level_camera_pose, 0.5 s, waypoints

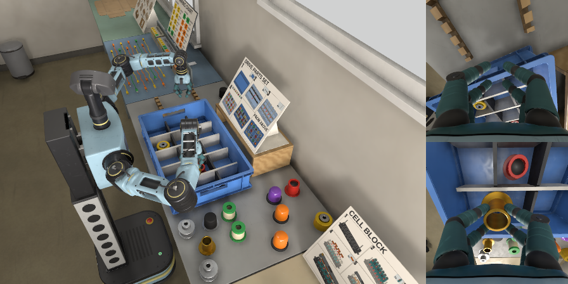R -103 1051 946, 0 100 0, 92 0 38, 22, tips 19 -19 130, 19 19 130, -19 19 130, -19 -19 130. L -178 1051 1480, 0 100 0, 100 0 -4, 19, tips 19 17 131, 19 -18 131, -19 -17 131, -19 18 131. Base. Camera 1241, -1 69 72, 100 1 0
R474763486500600500592500538022t500500500i500500500m500500500r500500500 L455763620500600500600500496019t500500500i500500500m500500500r500500500 B500500500

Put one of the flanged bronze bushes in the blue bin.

R475763487500600500592500538007t499516494i501470484m501472485r501529485 L456763620500600500600500496019 B567529562
